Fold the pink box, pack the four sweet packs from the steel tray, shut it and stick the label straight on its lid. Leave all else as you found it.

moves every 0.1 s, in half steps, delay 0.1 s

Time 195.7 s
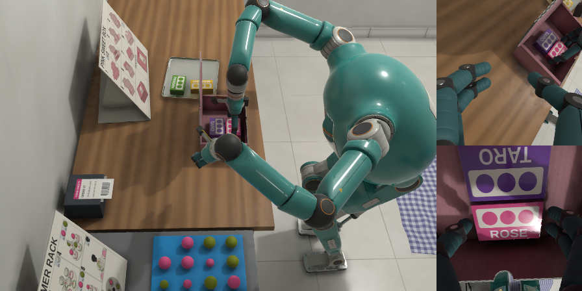C547 R529811568500600500499500600098t500442646i512557647m488557647e547735638 L505777504477576561574472562048t500533645i512469646m488468647e581767445

R500418502t500502500m500499500
R500414512500506500500t500505500i500497500m500496500
R499430524500512500500t500501500i500500499m500499500e520464520
R498458542500522500500t500504500i500497500m500497500e519474535
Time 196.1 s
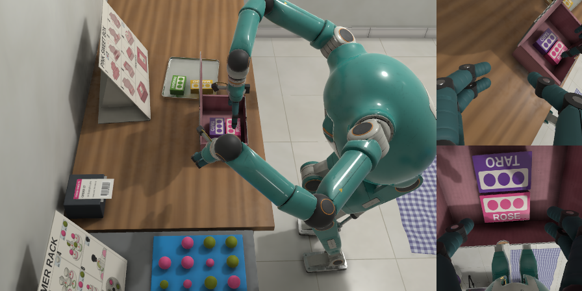C547 R529794571500600500503500600093t500445646i512555647m488555647e551728641 L505777504477576561574472562048t500533645i512468646m488468647e581767445

R494480558500532500500t500499500i500501500m500501500e519486549
R494492568500536500500t500499500i500500501e519492555
R494492568500534500500m500501500
R494492568500534500500
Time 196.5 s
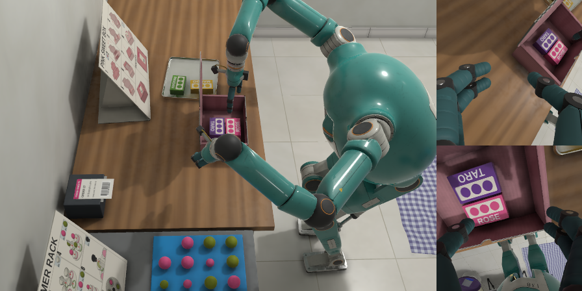C547 R527791584499600499528501596094t500444646i512556647m488555647e555725653 L505777505477576561574472562048t500533645i512468646m488468647e581767445

R494494568502536498500
R494494568502536498500
R494492568500536500500i500500499
R494492568500536500500e531498547
